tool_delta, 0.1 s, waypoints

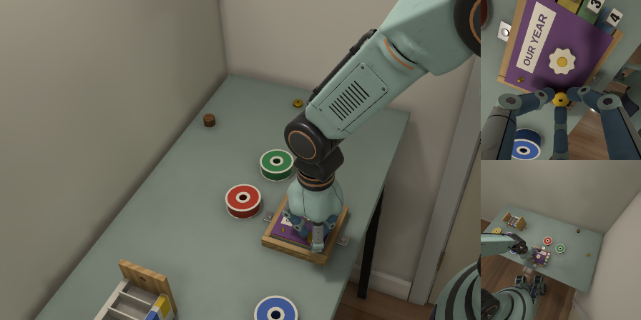R 70 768 572, 0 100 0, 88 0 -48, 19, tips 0 -18 146, 15 9 146, -15 9 146. Base. Camera 816, -6 70 71, 100 8 0

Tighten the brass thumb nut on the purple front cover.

R500500499500500500485t500505498i492496497m507496497 B500500500
